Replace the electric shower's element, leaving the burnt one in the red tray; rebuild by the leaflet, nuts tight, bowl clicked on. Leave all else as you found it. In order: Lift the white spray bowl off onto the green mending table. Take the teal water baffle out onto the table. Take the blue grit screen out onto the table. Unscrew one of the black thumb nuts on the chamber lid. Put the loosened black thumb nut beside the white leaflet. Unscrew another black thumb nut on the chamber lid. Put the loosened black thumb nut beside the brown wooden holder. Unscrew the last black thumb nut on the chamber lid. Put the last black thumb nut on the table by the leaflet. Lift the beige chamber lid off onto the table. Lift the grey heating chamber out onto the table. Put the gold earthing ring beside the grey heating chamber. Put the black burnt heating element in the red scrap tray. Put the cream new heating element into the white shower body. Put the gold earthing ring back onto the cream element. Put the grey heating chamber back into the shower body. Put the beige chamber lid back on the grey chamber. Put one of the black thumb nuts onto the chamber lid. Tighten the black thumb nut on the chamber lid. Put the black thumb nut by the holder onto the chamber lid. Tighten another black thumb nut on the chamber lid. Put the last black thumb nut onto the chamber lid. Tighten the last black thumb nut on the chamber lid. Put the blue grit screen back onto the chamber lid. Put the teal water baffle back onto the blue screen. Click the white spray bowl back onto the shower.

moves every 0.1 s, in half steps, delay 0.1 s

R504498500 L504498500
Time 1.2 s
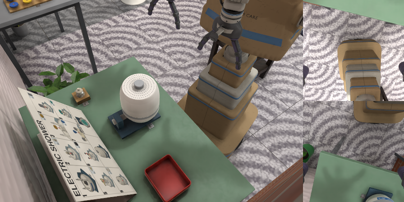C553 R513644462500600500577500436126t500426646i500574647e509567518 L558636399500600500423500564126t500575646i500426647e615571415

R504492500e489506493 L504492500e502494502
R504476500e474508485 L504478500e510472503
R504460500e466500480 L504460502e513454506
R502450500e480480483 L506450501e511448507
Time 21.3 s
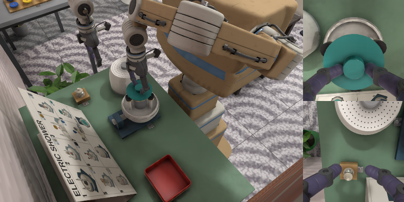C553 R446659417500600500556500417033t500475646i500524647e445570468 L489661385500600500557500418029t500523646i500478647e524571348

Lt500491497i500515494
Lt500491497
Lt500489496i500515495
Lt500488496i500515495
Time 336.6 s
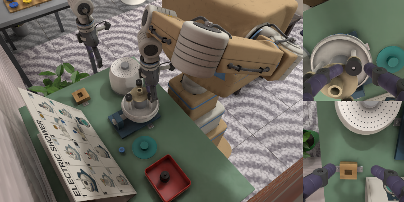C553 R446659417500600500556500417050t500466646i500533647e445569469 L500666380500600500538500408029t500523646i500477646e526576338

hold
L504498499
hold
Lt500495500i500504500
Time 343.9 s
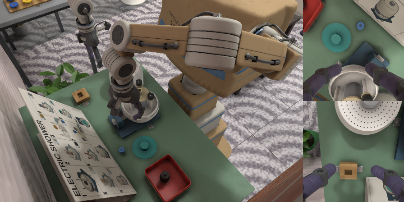C553 R446659417500600500556500417050t500466646i500533647e445569469 L481660353501600500401501511034t500525646i500475647e530570334

L481530473498392502500e483542492
L485536474500392500500e483544494
L487538476500394500500
L490540481498390502500
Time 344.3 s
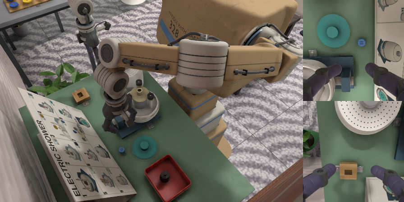C553 R446659417500600500556500417050t500466646i500533647e445569469 L476668346501600501431501427033t500525646i500475647e526582331

L492544485498390502500e484546498
L495546489498390500500e486542502
L497546492500392500500e488544500
L500548496500398502500e492542497
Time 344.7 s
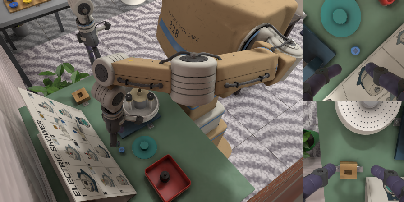C553 R446659417500600500556500417050t500466646i500533647e445569469 L474677343501600500497500400033t500525646i500475647e524589331

L502550496498408502500e492540499
L502546498500444500500
L502540500
L504524500500498502500
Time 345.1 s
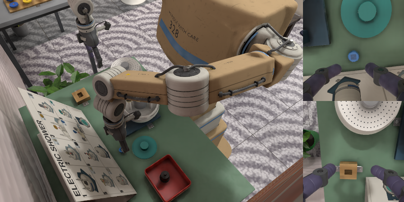C553 R446659417500600500556500417050t500466646i500533647e445569469 L474688342501600500556500417033t500525646i500475647e522598330

L504506500
hold
hold
L502514500
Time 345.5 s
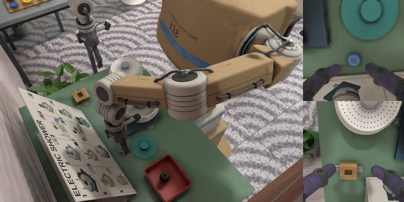C553 R446659417500600500556500417050t500466646i500533647e445569469 L474691342500600500556500417033t500525646i500475647e522600330

L502530502
L504536502
L504530500
L504518500
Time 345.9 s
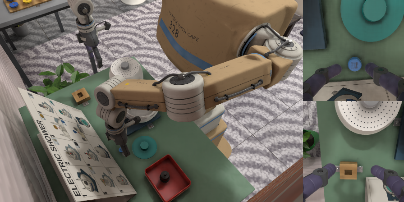C553 R446659417500600500556500417050t500466646i500533647e445569469 L474698342500600500556500417033t500525646i500475647e521605331

hold
hold
hold
Lt500490500i500511500
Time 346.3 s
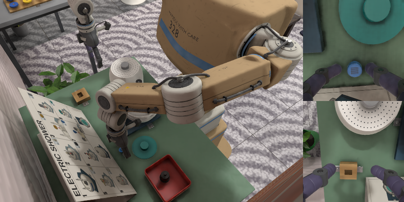C553 R446659417500600500556500417050t500466646i500533647e445569469 L474700342500600500556500417033t500525646i500475647e521606331

Lt500496499i500507498
Lt500496500i500505500
Lt500497499i500504499
Lt500491497i500511496
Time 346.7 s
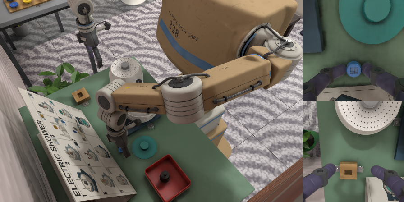C553 R446659417500600500556500417050t500466646i500533647e445569469 L474700342500600500556500417020t500519646i500482647e521606331

Lt500499500i500502500
Lt500494498i500510497
Lt500489496i500517493
Lt500486494i500521490
Lt500485494i500521491
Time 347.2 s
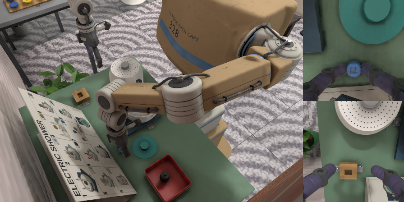C553 R446659417500600500556500417050t500466646i500533647e445569469 L474700342500600500556500417016t500517645i500484646e521606331

hold
hold
L502478500
L502454500
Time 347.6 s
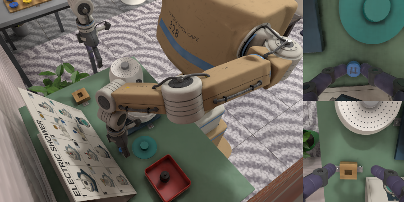C553 R446659417500600500556500417050t500466646i500533647e445569469 L474699342500600500556500417015t500517645i500484646e521606331

L504428500
L504408500
L507392507e509422509
L512390520e512410520
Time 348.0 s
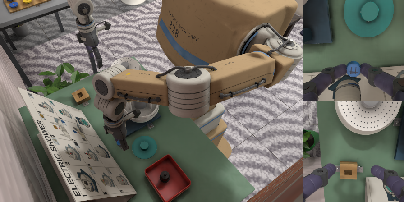C553 R446659417500600500556500417050t500466646i500533647e445569469 L473683343499600500556500417015t500517645i500484646e523597329

L518396536e513414528
L523406555e514422532
L531422574e512438534
L537440591e507452537
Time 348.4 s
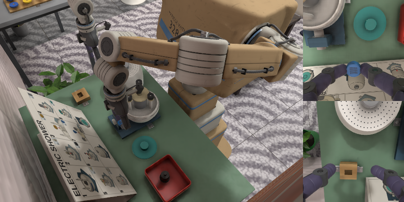C553 R446659417500600500556500417050t500466646i500533647e445569469 L478660354499600500556500417015t500517645i500484646e528574335

L542464600500500498500e503464541
L543478604
L540490600
L537498591
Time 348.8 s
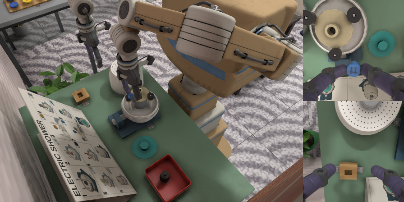C553 R446659417500600500556500417050t500466646i500533647e445569469 L486655376500600499556500417015t500517645i500484646e527569343

L527510562
L518520534
L510514515
hold
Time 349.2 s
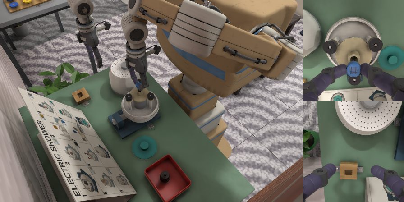C553 R446659417500600500556500417050t500466646i500533647e445569468 L490658385500600499556500417015t500517645i500484646e525570347

hold
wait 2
L502498498
hold
hold
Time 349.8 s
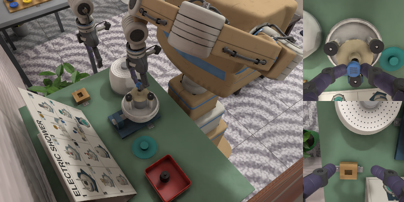C553 R446659417500600500556500417050t500466646i500533647e445569469 L490658386500600500556500417015t500517645i500484646e525571347

L504498499
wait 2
L502504498
L502512498
L504512499
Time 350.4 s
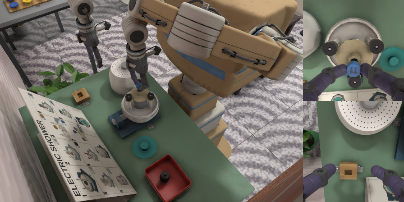C553 R446659417500600500556500417050t500466646i500533647e445569469 L490659385500600500556500417015t500517645i500484646e524572347

L504508500
L504504500
hold
hold
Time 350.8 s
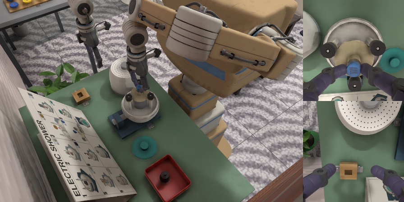C553 R446659417500600500556500417050t500466646i500533647e445569469 L490661385500600500556500417015t500517645i500484646e524573347

hold
L502508498
L502516498
L502510500
L504502500
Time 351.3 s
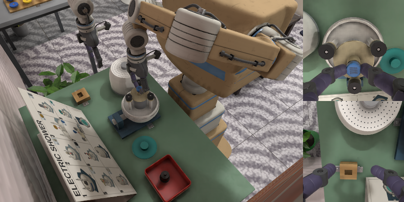C553 R446659417500600500556500417050t500466646i500533647e445569469 L490663385500600500556500417015t500517645i500484646e523574346

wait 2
Lt500489496i500516494
Lt500496499i500506498
Lt500501500i500499500
Lt500503500i500497500
Lt500505500i500495500
Lt500508500i500492500
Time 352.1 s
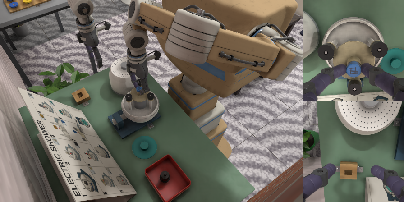C553 R446659417500600500556500417050t500466646i500533647e445569469 L490663385500600500556500417019t500519646i500483646e523574346

Lt500506500
Lt500503500
hold
hold
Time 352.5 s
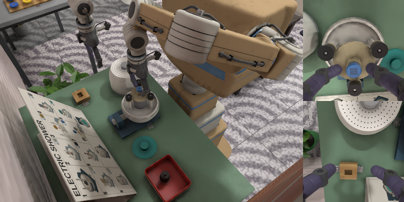C553 R446659417500600500556500417050t500466646i500533647e445569469 L490663385500600500556500417034t500526646i500475646e523574346

L502482500t500505500i500495500
L502464498
L502448496
L505442489e523462497
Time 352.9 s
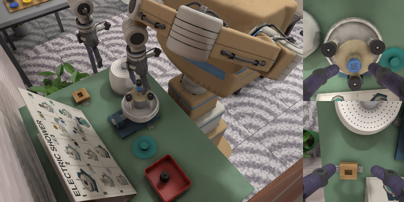C553 R446659417500600500556500417050t500466646i500533647e445569469 L490657385500600500556500417043t500530646i500471646e525571346

L509458457e528470473
L512480423
L512498403
L513510399
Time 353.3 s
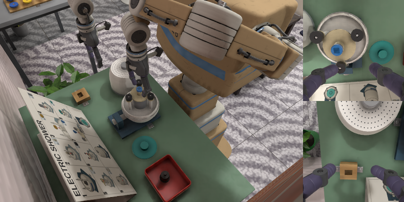C553 R446659417500600500556500417050t500466646i500533647e445569468 L491651374500600500556500417044t500531646i500470646e530567340

L514526405
L513542411
L511564427
L509580447e498546466
